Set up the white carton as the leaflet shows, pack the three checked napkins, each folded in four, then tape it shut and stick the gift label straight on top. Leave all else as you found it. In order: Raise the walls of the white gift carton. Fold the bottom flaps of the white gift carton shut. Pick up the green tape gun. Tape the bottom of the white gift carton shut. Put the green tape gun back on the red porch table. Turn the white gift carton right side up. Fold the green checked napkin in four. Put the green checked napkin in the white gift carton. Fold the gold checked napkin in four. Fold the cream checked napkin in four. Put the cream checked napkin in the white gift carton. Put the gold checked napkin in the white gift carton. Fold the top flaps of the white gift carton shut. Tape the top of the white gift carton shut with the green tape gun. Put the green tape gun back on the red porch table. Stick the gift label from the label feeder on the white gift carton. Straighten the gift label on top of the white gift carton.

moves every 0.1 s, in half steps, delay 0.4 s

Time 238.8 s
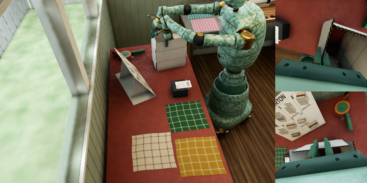C544 R504766686454586478482515597020e580742744 L531774662498600503481497598003e583731611

R512504503
R512504503
R512504503
R512504503
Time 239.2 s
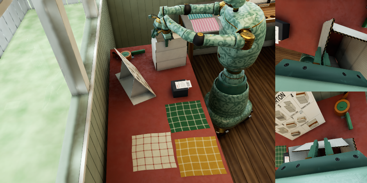C544 R506767687454586478482515597020e581742747 L531774662498600503481497598003e583731611

R512504503
R512504503
R512506503499500496500
R512508503500498494500
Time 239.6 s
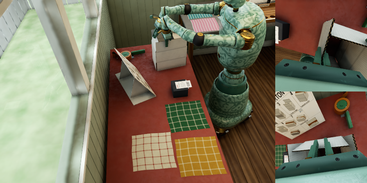C544 R508768687454586478482515597020e582743749 L531774662498600503481497598003e583731611

R512510501502498494500
R512510501502500492500
R510510503502500492500
R510510503500498492500
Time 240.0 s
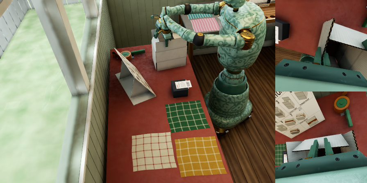C544 R511769688455586477482516597020e582744751 L531774662498600503481497598003e583731611

R512510501500498492500
R510512501502498492500
R508512500502500492500
R508512500501500490500
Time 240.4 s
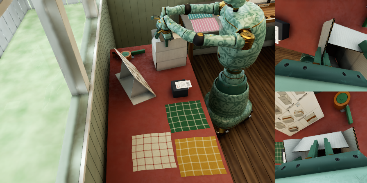C544 R513771688459589478482516597020e582744751 L531774662499600503481497598003e583731611

R508512500501498490500
R510512501503498490500
R508512500503498490500
R506512500502498492500
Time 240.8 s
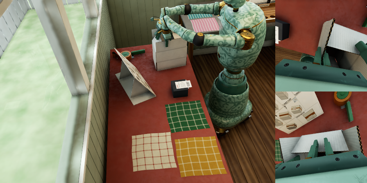C544 R514773688464591478481516597020e582744750 L531774662499600503482497598003e583731611

R506514502502500492500
R506514502500500492500
R504516501500500492500
R504518501503498490500
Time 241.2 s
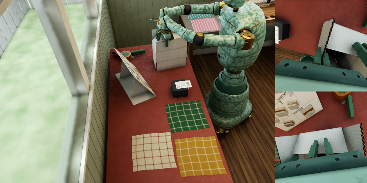C544 R516775688471593479481516597020e581744749 L531774662499600503481497598003e583731611

R506522500503498490500
R500500500500500500500 L500498500499500502500
hold
hold
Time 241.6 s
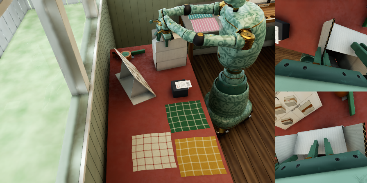C544 R516777689475595480482516597020e581744747 L531774662499600503482497598003e583731611

hold
hold
hold
L500500500501500502510
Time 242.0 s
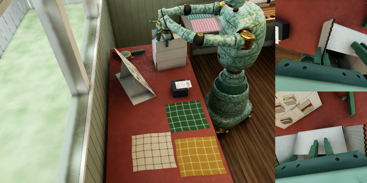C544 R516777689476595480481515597020e581743746 L531774662499600503482497598003e583731611

L500500500500500500507
hold
L512498503
L529498506
L542498508
